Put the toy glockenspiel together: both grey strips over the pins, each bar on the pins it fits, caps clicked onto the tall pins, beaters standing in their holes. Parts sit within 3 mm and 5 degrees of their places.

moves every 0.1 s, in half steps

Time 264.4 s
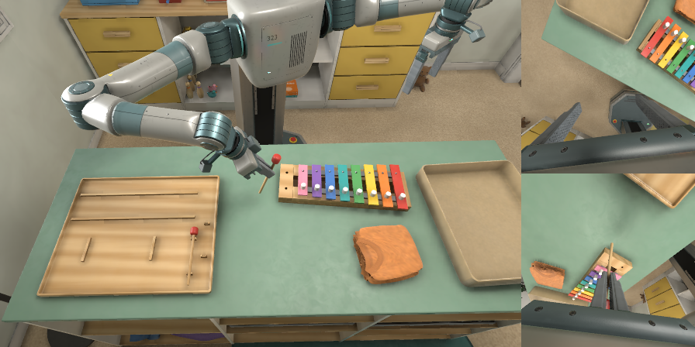C555 R502679376551584517468500595007e387628392 L623661450500600500421500439128e670619515

R552474523509532467500
R552476523507534467500
R550490521505532466500
R545506519503530468500
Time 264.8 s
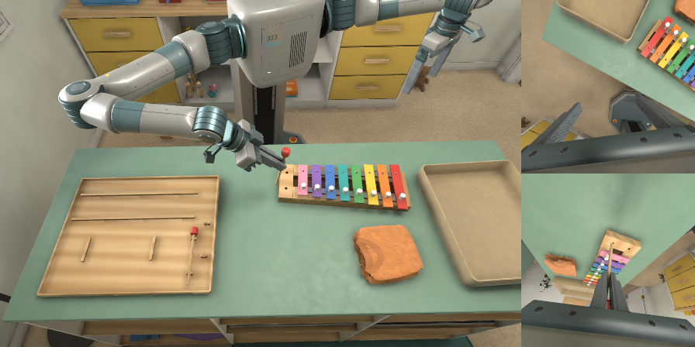C555 R511676379568572509487500599007e383631396 L623661450500600500421500439128e670619515

R529526515502520478500
R516536509502510486500
R505532505
hold
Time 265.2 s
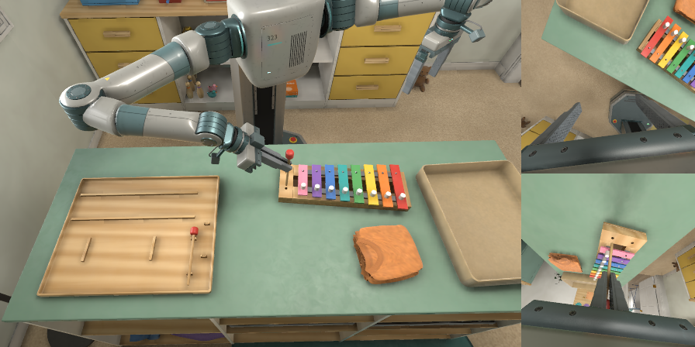C555 R515681381576565503496500600007e381635398 L623661450500600500421500439128e670619515

hold
hold
hold
R499500502
R500502500498500501500
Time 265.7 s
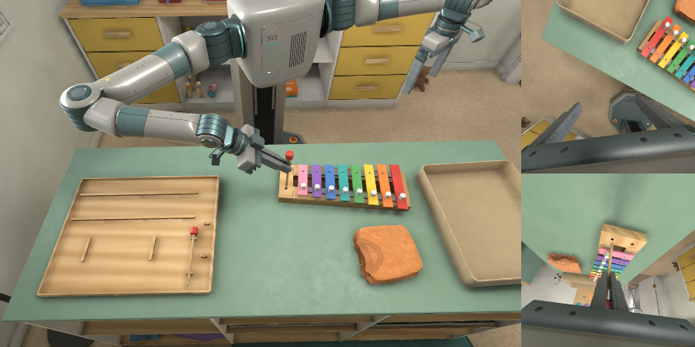C555 R515682381576565503496500600007e380635398 L623661450500600500421500439128e670619515

R500506500
R501508502
R499510502
R499510502
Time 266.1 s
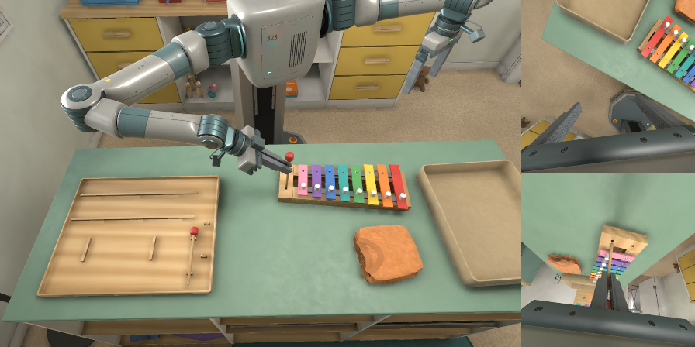C555 R515684381576565503496501600007e381635398 L623661450500600500421500439128e670619515

R499512502
R499512502e501496498
R499512502
R499510502
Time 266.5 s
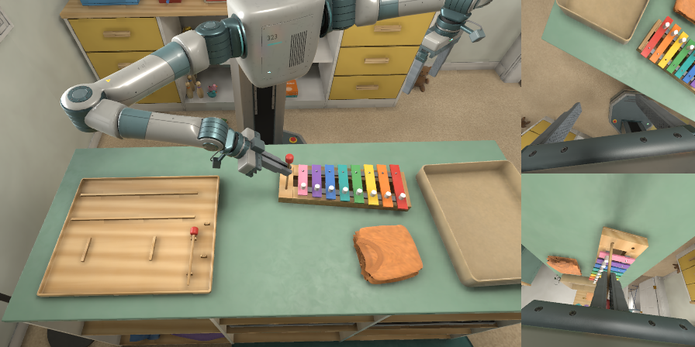C555 R515686381576565503496501600007e381635398 L623661450500600500421500439128e670619515

R499512502
R498512501
R498512501
R498512501
